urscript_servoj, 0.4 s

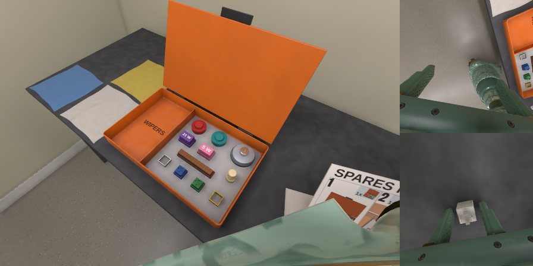R joints 61 87 -136 50 -29 46 -141, 118 -753 21, 0 0 -100, -81 58 0, 46. L joints 122 64 -100 100 150 -128 83, 438 364 401, 0 0 -100, 0 -100 0, 110. Torso joints 391. Base. Head -17 54. Camera 118 -22 618, 56 -17 -81, -29 -96 0
servoj([1.0706, 1.5115, -2.3699, 0.8640, -0.5111, 0.8066, -2.4558]) # right
rq_move(148) # right
servoj([2.1226, 1.1146, -1.7397, 1.7483, 2.6188, -2.2347, 1.4423]) # left
rq_move(0) # left
set_torso([0.391])
set_base([0.000, 0.000, 0.0000])
set_head([-0.2989, 0.9497])

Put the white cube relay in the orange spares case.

servoj([1.0500, 1.4989, -2.3717, 0.8532, -0.4769, 0.8027, -2.4715]) # right
set_base([0.000, 0.000, -0.0002])
set_head([-0.2965, 0.9497])
